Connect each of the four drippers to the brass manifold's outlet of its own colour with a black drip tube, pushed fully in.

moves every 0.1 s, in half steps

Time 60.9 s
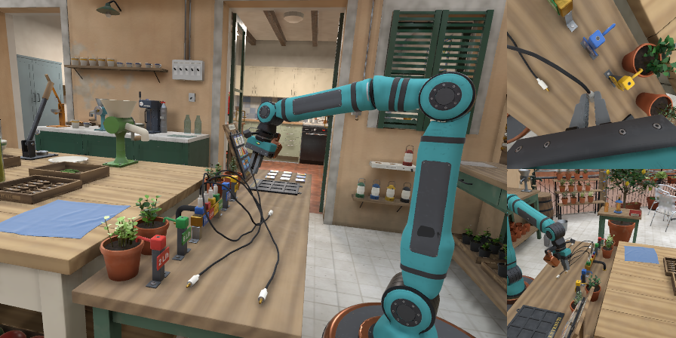C512 R500566529474596501424479561012

R453478468463522524500
R453482469462522524500
R452482468464522525500
R453486468463522526500
R452490467463522526500
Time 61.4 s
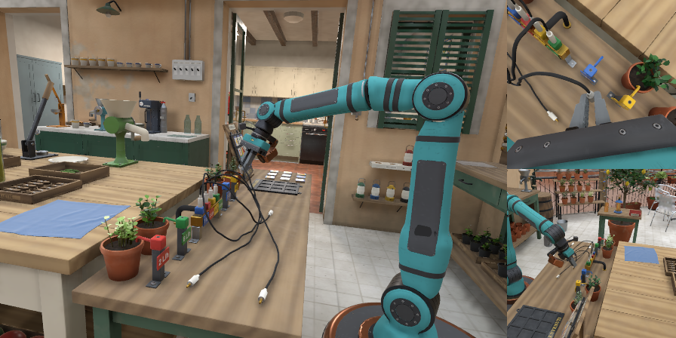C512 R490563522457588482438485577012

R452496470464522524500
R454502472464520523500
R459506475468518521500
R464506478471516519500
R471506482477514514500
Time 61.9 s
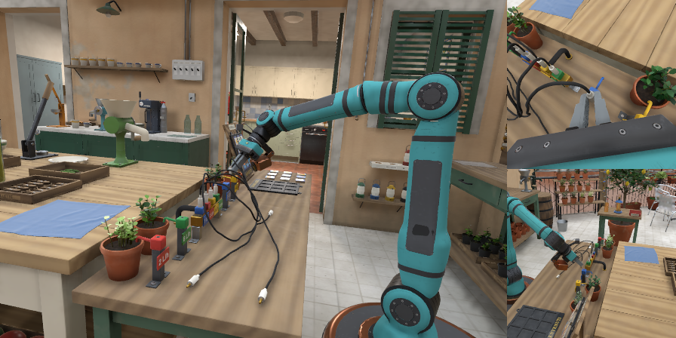C512 R481564517441575470450496587012

R478506487481512512500
R485504489486508508500
R490502493490506506500
hold
hold
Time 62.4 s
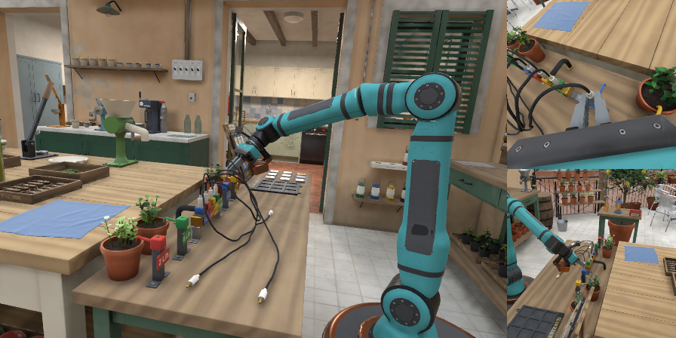C512 R478565516436569467455501589012

hold
hold
R501498498
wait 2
R501502498501498503500
R501508498500496504500
R501514498
R501518498
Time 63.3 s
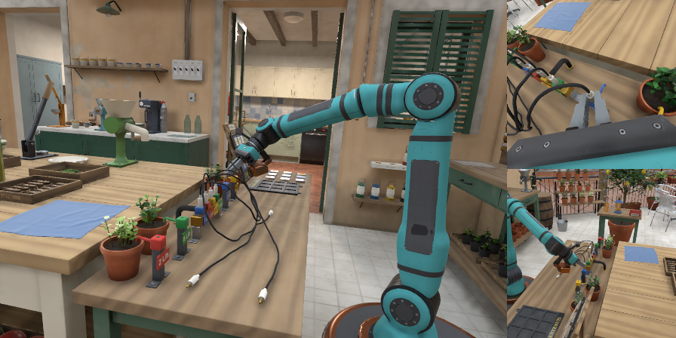C512 R478566516435568466454501589012

R501520498
R501522498
R501528498
R501536498
R501544498
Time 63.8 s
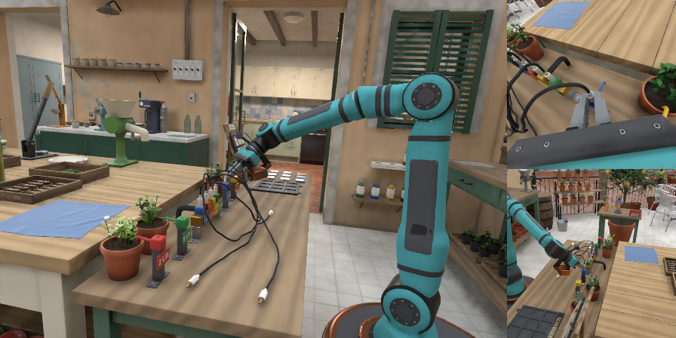C512 R478570516434566465454500589012

R501550498
hold
hold
R501524498
R501508498
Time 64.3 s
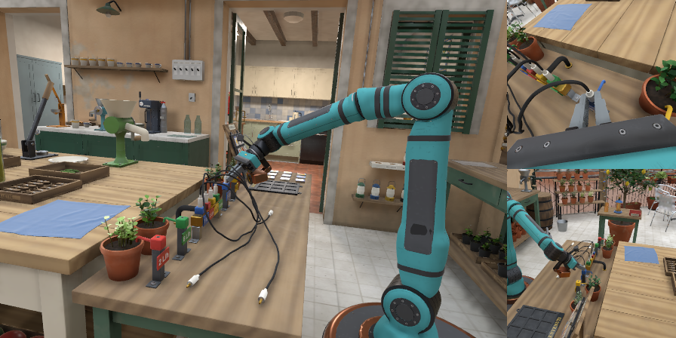C512 R478572516432565465454500589012

R499498497
R502488496
R502486496
hold
hold
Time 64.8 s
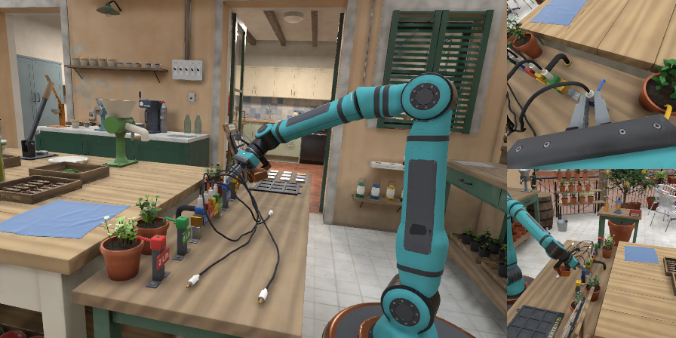C512 R478572516436569466454501589012

R501486498
hold
hold
R501486498500500504514
hold
hold
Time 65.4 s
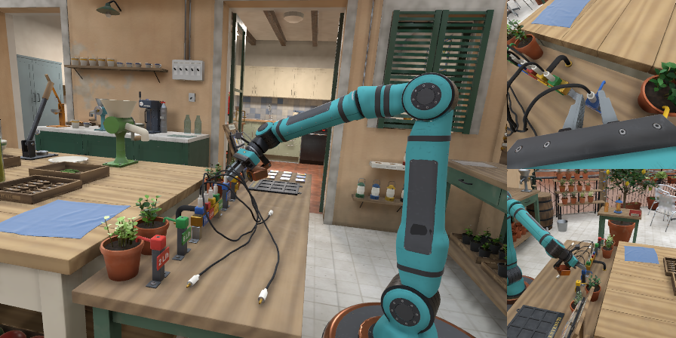C512 R478570516435568466454500589026

hold
R509494500
R518482505
R532472508506496497500
R545466510518490491500
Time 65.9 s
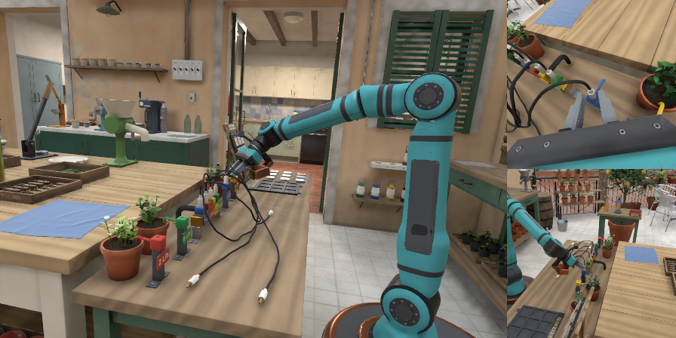C512 R480568517436569466453499588026

R551466507528484485500
R553470504535478483500
R551474500537476480504
R552482497539476480500
R552484495541476480500
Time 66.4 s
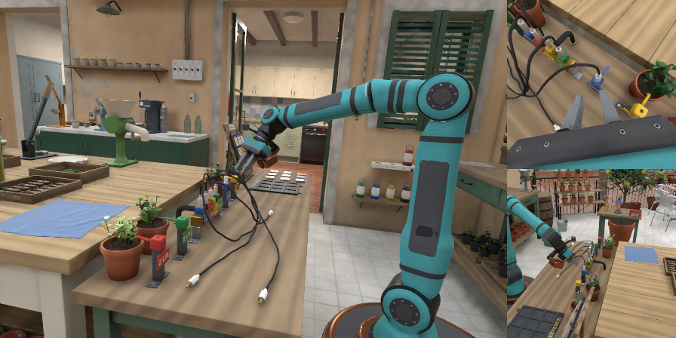C512 R491563518450583476439485578030

R555486494540476480500
R553490492541476479504
R555494490540476479500
R555498487539476480500
R554500485539476480500
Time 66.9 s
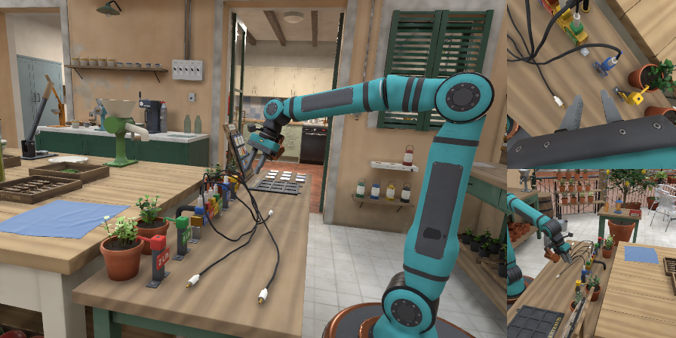C512 R502562516465593494424475560034

R554504484540476479504
R554508482539476478500
R553512481539476479500
R551514481539476479500
R550520480540476481500
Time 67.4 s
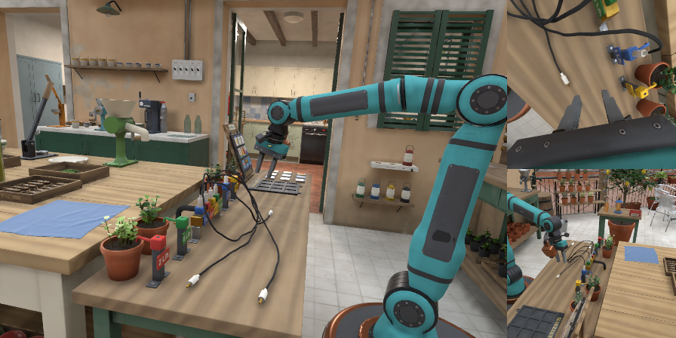C512 R512565512478596516412474539038

R547526478540476481500
R543532478539476480500
R534538477540476480500
R527544479540474480500
R518548481538474480500
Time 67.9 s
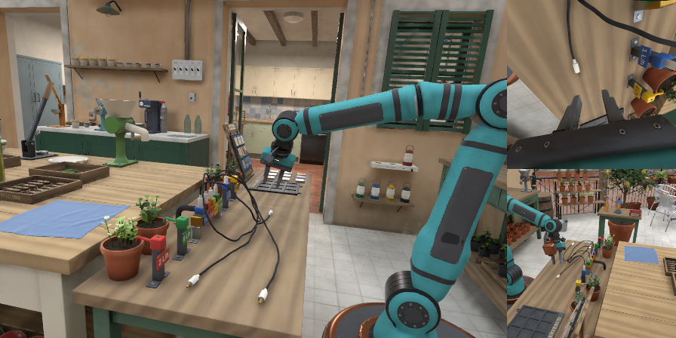C512 R519572508487591539404479516038

R511552484539476480500
R504554485540476480500
R501554488538476480500
R500552492537476480500
R498548494534480484500
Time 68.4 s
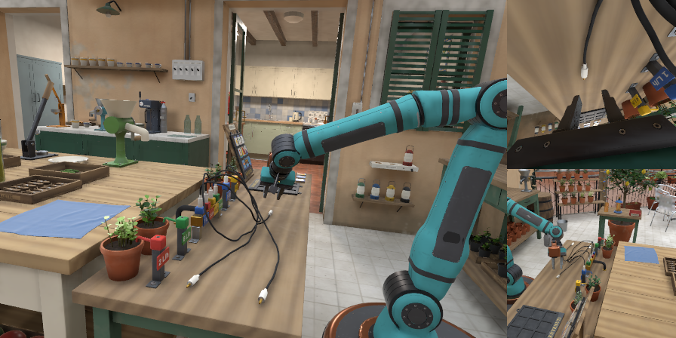C512 R520583506490579561400492495038

R498540496528482487500
R500530498521486489500
R502520498515490491500
R502512500509494495500
hold
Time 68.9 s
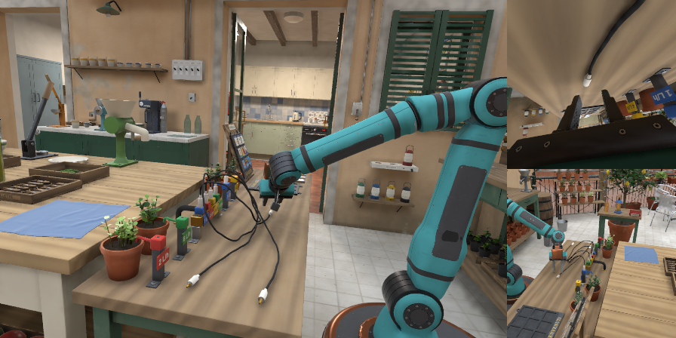C512 R520589505490571570401500486038

hold
hold
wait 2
R502510500500498500500
R502522500
R502534502
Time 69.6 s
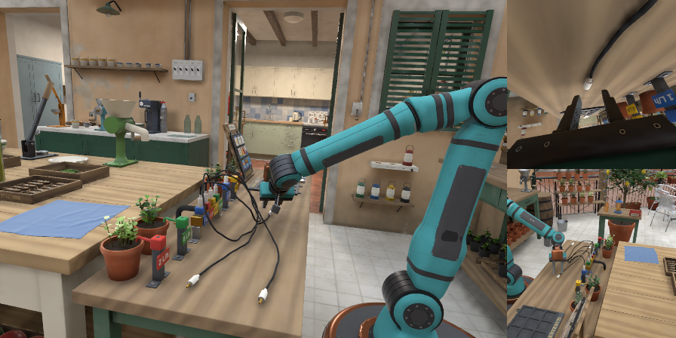C512 R520592506489571570401500485038

R500538502
R500532500
R502522498
R502510498
hold
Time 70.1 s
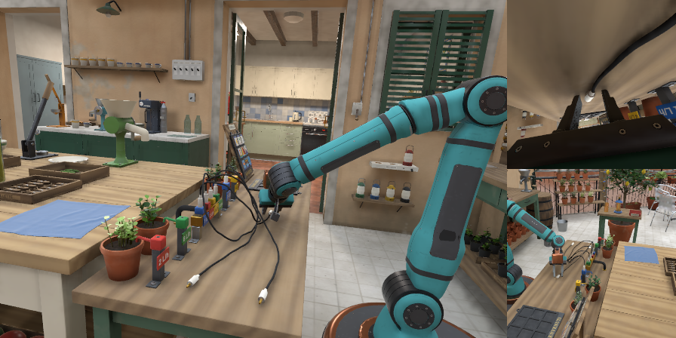C512 R520597506489571570401500485038

hold
hold
R502498500500498500462
hold
hold
hold
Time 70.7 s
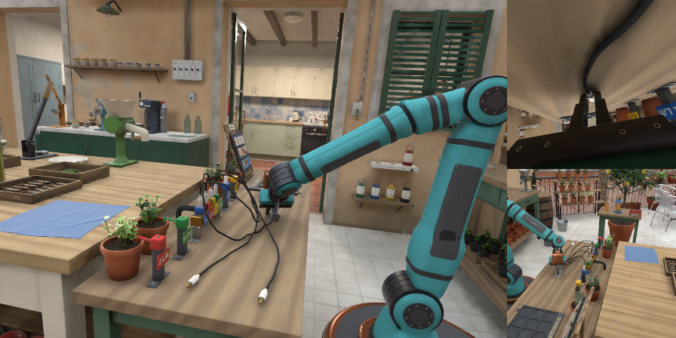C512 R520597506489571570401500484013

hold
hold
hold
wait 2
R508486499497504504500
R514474498493506505500
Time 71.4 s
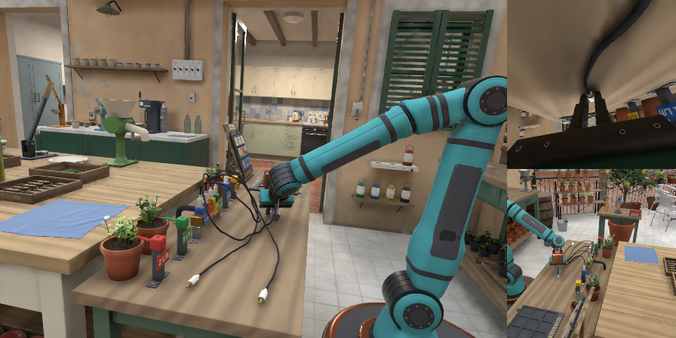C512 R520597506489571570401500485012

R520458503482512509500
R521448507474518512500
R514440516466522516500
R508438523462524518500
R498438532461526520500
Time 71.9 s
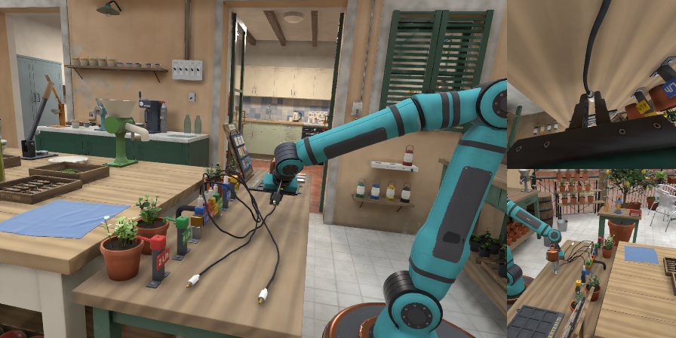C512 R523587508490581557401489497012

R491442538461526521500
R483446544462526521500
R479450545461526521500
R473454549462526518500
R472458549461526521500
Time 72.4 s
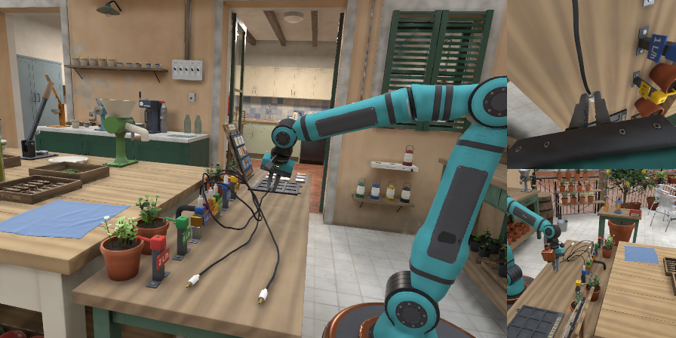C512 R519577516486593535405478521012

R470462549461524521500
R468464550462524521500
R466466551463526521500
R463468550460526519500
R463470549461526520500
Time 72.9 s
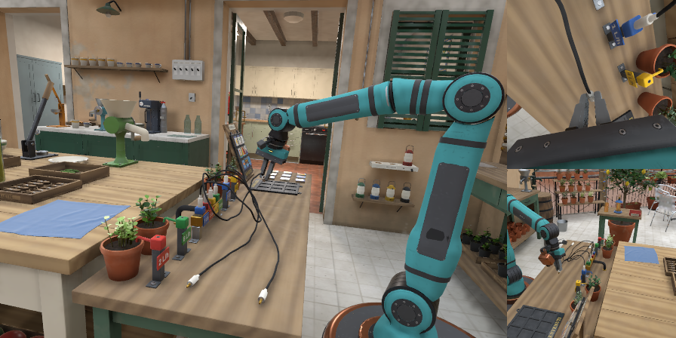C512 R512570527477597512414474544012

R460472550461526520500
R459474549461526520500
R458476549461526521500
R457478546461524521500
R456480544461524522500
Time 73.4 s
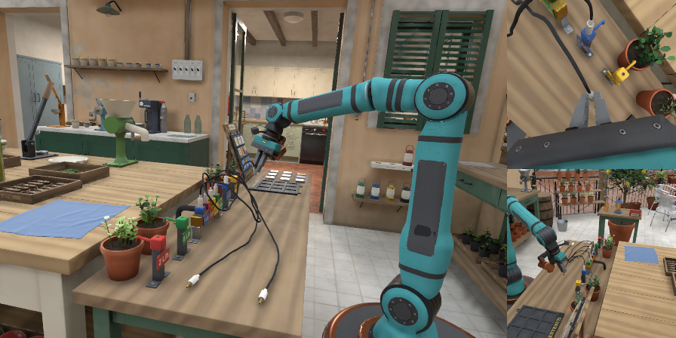C512 R503565537464593490427478565012

R453482540459526520500
R450486538460526519500
R446492532461526519500
R446494528462524520500
R448500515465522519500
